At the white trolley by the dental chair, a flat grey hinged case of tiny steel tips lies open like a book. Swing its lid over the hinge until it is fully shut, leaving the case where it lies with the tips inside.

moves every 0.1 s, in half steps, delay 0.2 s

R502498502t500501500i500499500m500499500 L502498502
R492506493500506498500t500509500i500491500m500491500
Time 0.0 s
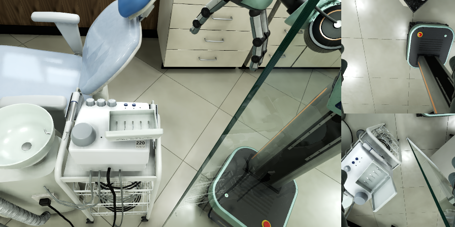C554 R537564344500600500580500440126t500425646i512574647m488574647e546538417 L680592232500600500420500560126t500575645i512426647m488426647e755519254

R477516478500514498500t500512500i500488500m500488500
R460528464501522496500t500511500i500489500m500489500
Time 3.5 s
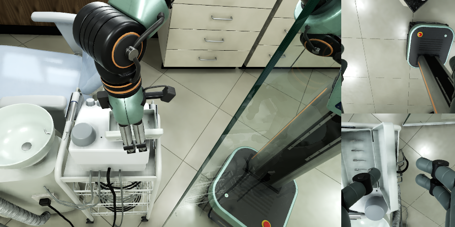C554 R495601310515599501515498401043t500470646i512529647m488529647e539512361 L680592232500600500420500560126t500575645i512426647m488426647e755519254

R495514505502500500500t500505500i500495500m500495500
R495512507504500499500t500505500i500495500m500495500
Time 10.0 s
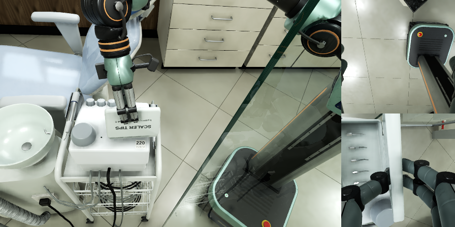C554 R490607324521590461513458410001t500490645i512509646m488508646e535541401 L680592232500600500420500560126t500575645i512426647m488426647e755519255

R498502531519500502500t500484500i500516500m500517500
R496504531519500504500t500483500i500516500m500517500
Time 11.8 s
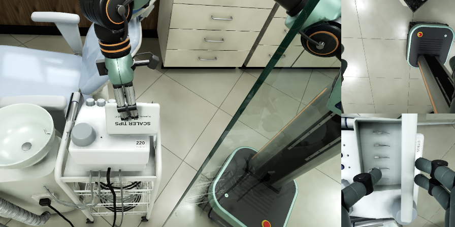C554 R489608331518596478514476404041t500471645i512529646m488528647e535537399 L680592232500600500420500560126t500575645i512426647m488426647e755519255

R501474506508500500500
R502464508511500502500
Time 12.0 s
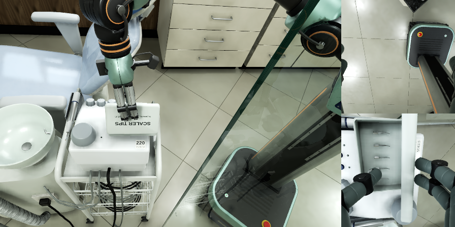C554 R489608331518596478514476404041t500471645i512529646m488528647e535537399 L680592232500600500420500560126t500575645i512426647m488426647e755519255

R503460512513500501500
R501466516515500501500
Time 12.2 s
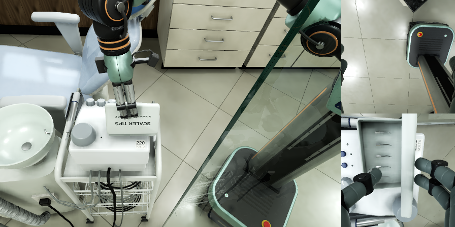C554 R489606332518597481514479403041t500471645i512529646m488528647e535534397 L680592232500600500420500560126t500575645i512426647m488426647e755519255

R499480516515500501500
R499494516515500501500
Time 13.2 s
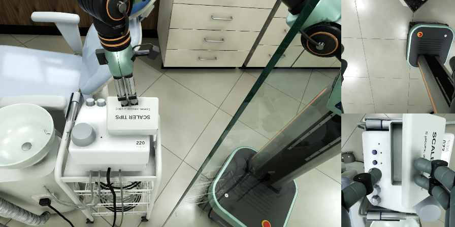C554 R488606342516599500514498401041t500470645i512529646m488528646e535533397 L680592232500600500420500560126t500575645i512426647m488426647e755519254

R501530506
R502522502
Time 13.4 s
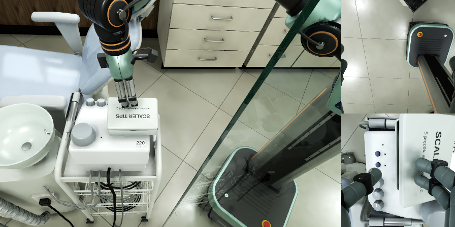C554 R488611344516599500514498401041t500470645i512529646m488528646e534537399 L680592232500600500420500560126t500575645i512426647m488426647e755519254

R504514501
R502508502
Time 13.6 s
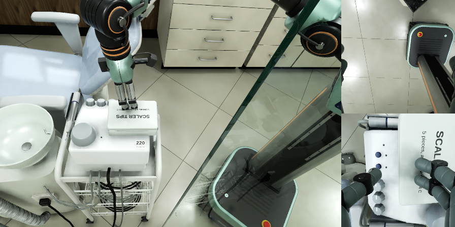C554 R488615345516599500514498401041t500470645i512529646m488528646e534539399 L680592232500600500420500560126t500575645i512426647m488426647e755519255

R502506502
hold
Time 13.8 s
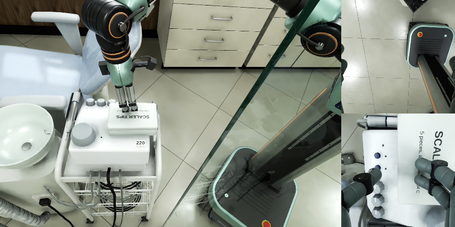C554 R488617345516599501514498401041t500470645i512529646m488528646e534540399 L680592232500600500420500560126t500575645i512426647m488426647e755519255

Rm500502501
Rm500503501
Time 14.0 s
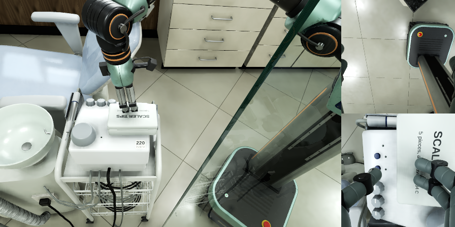C554 R488617345516599500514498401040t500470645i512529646m488527646e534540399 L680592232500600500420500560126t500575645i512426647m488426647e755519255

hold
hold
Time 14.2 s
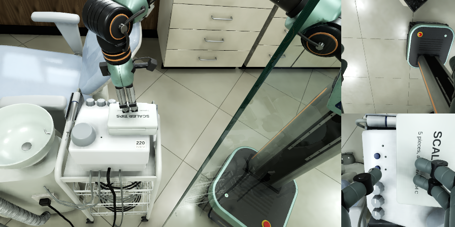C554 R488617345516599500514498401040t500470645i512529646m488527646e534540399 L680592232500600500420500560126t500575645i512426647m488426647e755519254

R502500498m500504501
R502500491
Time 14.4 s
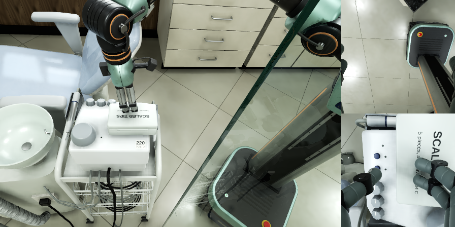C554 R488617345516599500514498401040t500470645i512529646m488527646e534540399 L680592232500600500420500560126t500575645i512426647m488426647e755519254

R502500489m500505501
R503500487m500506502
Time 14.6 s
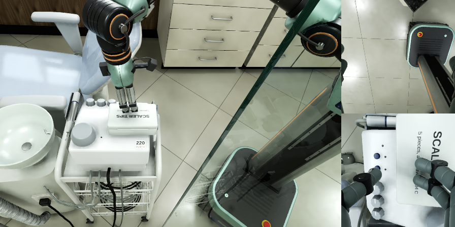C554 R488617345516599500514498401040t500470645i512529646m488527646e534539399 L680592232500600500420500560126t500575645i512426647m488426647e755519254

R504500489
R502500491m500507502
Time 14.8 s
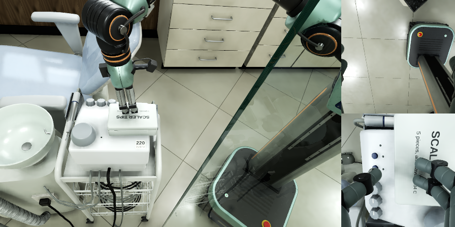C554 R488617344516599500515498401040t500470645i512529646m488526646e533537397 L680592232500600500420500560126t500575645i512426647m488426647e755519254

Rm500507502
hold
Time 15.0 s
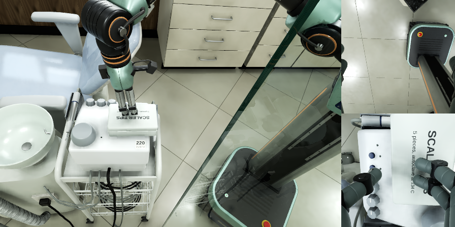C554 R488617342516599500515498401040t500470645i512529646m488527646e533536395 L680592232500600500420500560126t500575645i512426647m488426647e755518254

hold
R502482502t500491500i500509500m500517501
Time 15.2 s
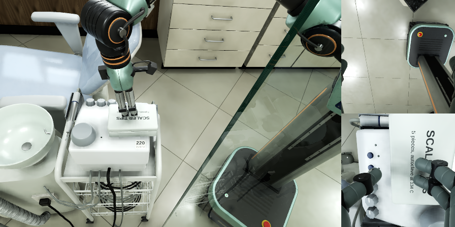C554 R488617342516599500515498401040t500470645i512529646m488527646e533535394 L680592232500600500420500560126t500575645i512426647m488426647e755519254

R502458500t500483500i500517500m500529500
R500436500t500484500i500516500m500519499
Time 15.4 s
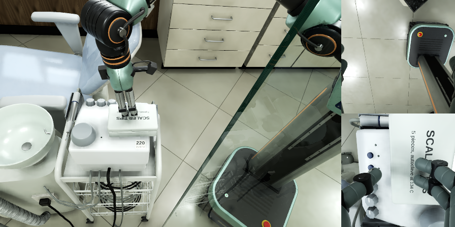C554 R488617342516599500515498401041t500470645i512529646m488527646e533535394 L680592232500600500420500560126t500575645i512426647m488426647e755519254

R500426502m500506499
R498426502m500497499
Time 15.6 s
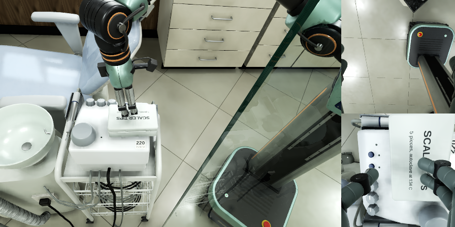C554 R488613341516599500515498401058t500463645i512535647m488541648e534534395 L680592232500600500420500560126t500575645i512426647m488426647e755519254

R496432501m500496500
R496444501
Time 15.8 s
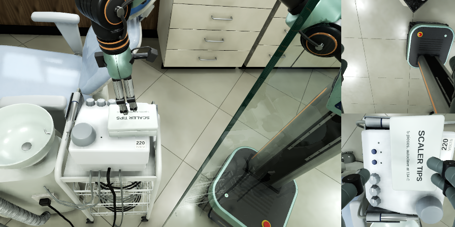C554 R488605341516599500514498401076t500455645i512544646m488550647e535531395 L680592232500600500420500560126t500575645i512426647m488426647e755519255

R496458501
R498478500
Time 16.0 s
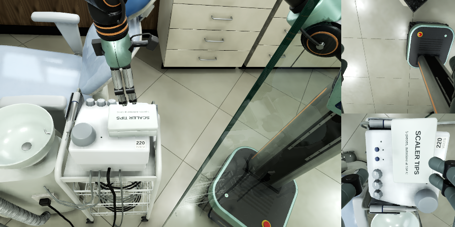C554 R487598341516599500514498401076t500453645i512545646m488547646e536527394 L680592232500600500420500560126t500575645i512426647m488426647e755518255

R500492502
hold
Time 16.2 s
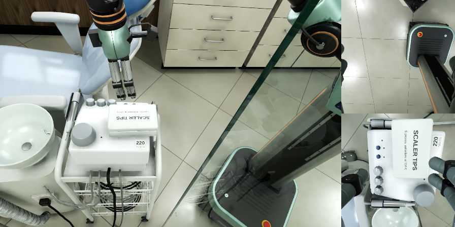C554 R487593341516599500514498401076t500453645i512545646m488547647e537525393 L680592232500600500420500560126t500575645i512426647m488426647e755518255

hold
hold
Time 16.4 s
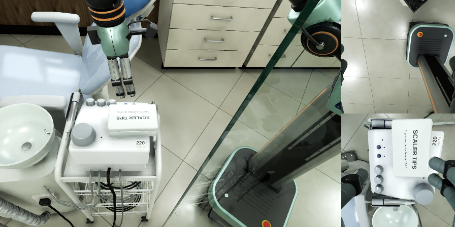C554 R486592341516599500515498401076t500453645i512545646m488546647e537524392 L680592232500600500420500560126t500575645i512426647m488426647e755519255

hold
hold
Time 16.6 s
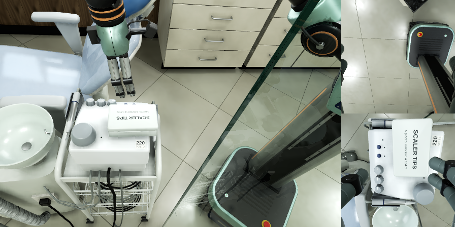C554 R486592341516599500514498401076t500453645i512545646m488546647e537524392 L680592232500600500420500560126t500575645i512426647m488426647e755519255

hold
hold
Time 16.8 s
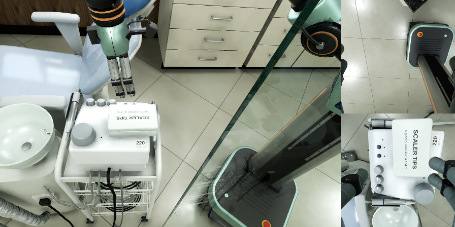C554 R486592341516599500514498401076t500453645i512545646m488546647e537524392 L680592232500600500420500560126t500575645i512426647m488426647e755519255

hold
hold
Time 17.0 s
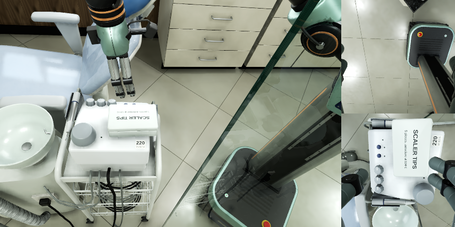C554 R486592341516599500514498401076t500453645i512545646m488546647e537524392 L680592232500600500420500560126t500575645i512426647m488426647e755519255

done
